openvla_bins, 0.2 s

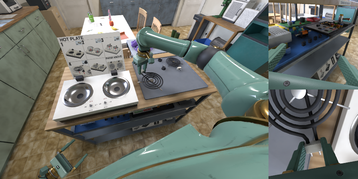R 51 -121 596, 0 61 79, -80 47 -36, 32. L -334 356 545, 59 -55 59, 78 58 -24, 110. Base. Head -24 53. Camera 1334, 0 -60 -80

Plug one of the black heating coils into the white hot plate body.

90 132 125 128 145 151 1 128 128 128 128 128 128 255 128 128 128 128 128
